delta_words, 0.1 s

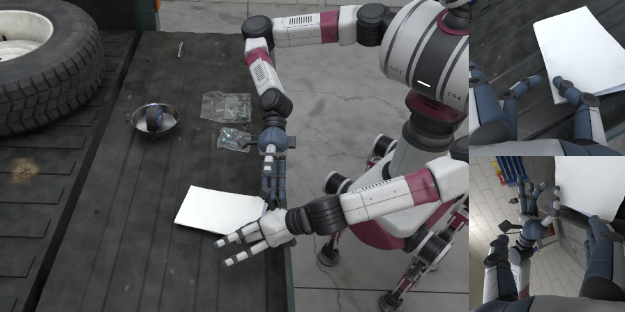R 104 781 748, -10 36 -93, 18 92 34, 126, tips 0 -76 145, 23 74 146, 0 74 147, -23 74 147. L 32 846 642, -75 61 25, 51 30 80, 18, tips 0 19 145, 23 -101 130, 0 -17 146, -23 -103 129. Camera 882, 1 68 73, 100 -2 0

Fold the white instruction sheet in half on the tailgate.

R right 7 down 7 near 11 tipaway 0t500501500i500500500m500500500r500501500 L down 3 near 9 tipaway 0 close 1t500500500i500498498m500500500r500500500
